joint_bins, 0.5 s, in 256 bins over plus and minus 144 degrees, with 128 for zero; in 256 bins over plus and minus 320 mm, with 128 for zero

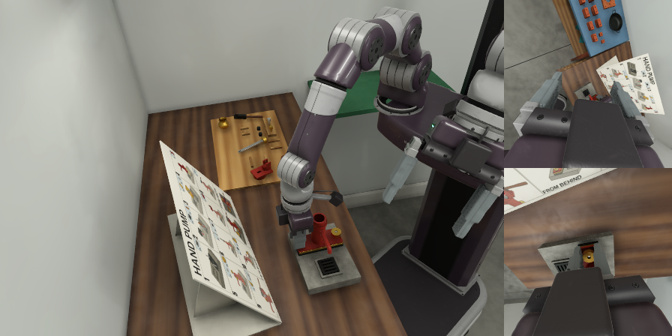R joints -7 38 30 77 0 36 34, 502 -133 67, 0 0 -100, -46 -89 0, 23. L joints -6 11 -6 104 0 41 36, 518 142 402, 51 -5 -86, 42 -86 30, 94. Torso joints 693. Base. Camera 909 292 815, -43 -62 -66, -78 63 -8

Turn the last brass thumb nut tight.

128 127 129 129 128 127 176 90 128 128 128 128 128 128 128 255 128 128 128 128
